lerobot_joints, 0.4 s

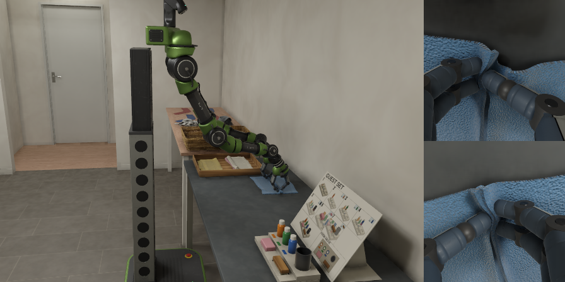R joints -14 21 56 -19 -40 -150, 636 -109 818, 0 1 -100, -99 11 0, 2, tips 0 -12 142, 12 7 144, -12 7 144. L joints -16 23 54 -20 -40 -149, 638 90 819, 1 0 -100, 100 7 1, 0, tips 0 -3 141, 12 -19 145, -12 -21 145. Torso joints 748. Base. Camera -21 -1920 1632, 14 95 -28, 99 -14 3
{"right_j1.pos": -13.7, "right_j2.pos": 21.5, "right_j3.pos": 55.7, "right_j4.pos": -19.1, "right_j5.pos": -40.5, "right_j6.pos": -149.7, "right_grip.pos": 1, "right_thumb_x.pos": 0.0, "right_thumb_y.pos": -11.7, "right_thumb_z.pos": 141.7, "right_index_x.pos": 11.5, "right_index_y.pos": 7.3, "right_index_z.pos": 143.8, "right_middle_x.pos": -11.5, "right_middle_y.pos": 7.3, "right_middle_z.pos": 144.1, "left_j1.pos": -15.8, "left_j2.pos": 22.7, "left_j3.pos": 53.8, "left_j4.pos": -20.5, "left_j5.pos": -39.7, "left_j6.pos": -148.7, "left_grip.pos": 0, "left_thumb_x.pos": 0.0, "left_thumb_y.pos": -2.8, "left_thumb_z.pos": 140.7, "left_index_x.pos": 11.5, "left_index_y.pos": -18.7, "left_index_z.pos": 144.9, "left_middle_x.pos": -11.5, "left_middle_y.pos": -21.0, "left_middle_z.pos": 145.2, "t1.pos": 748.4, "forward.pos": 0.0, "left.pos": 0.0, "turn_left.pos": 0.0}

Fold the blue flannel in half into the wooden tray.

{"right_j1.pos": -13.6, "right_j2.pos": 21.6, "right_j3.pos": 55.4, "right_j4.pos": -19.1, "right_j5.pos": -40.4, "right_j6.pos": -149.6, "right_grip.pos": 26, "right_thumb_x.pos": 0.0, "right_thumb_y.pos": -30.0, "right_thumb_z.pos": 144.6, "right_index_x.pos": 11.5, "right_index_y.pos": 28.4, "right_index_z.pos": 146.2, "right_middle_x.pos": -11.5, "right_middle_y.pos": 28.5, "right_middle_z.pos": 146.3, "left_j1.pos": -15.7, "left_j2.pos": 22.8, "left_j3.pos": 53.5, "left_j4.pos": -20.6, "left_j5.pos": -39.4, "left_j6.pos": -148.6, "left_grip.pos": 25, "left_thumb_x.pos": 0.0, "left_thumb_y.pos": 25.4, "left_thumb_z.pos": 145.0, "left_index_x.pos": 11.5, "left_index_y.pos": -30.6, "left_index_z.pos": 145.7, "left_middle_x.pos": -11.5, "left_middle_y.pos": -30.9, "left_middle_z.pos": 145.8, "t1.pos": 748.3, "forward.pos": 0.0, "left.pos": 0.0, "turn_left.pos": 0.0}
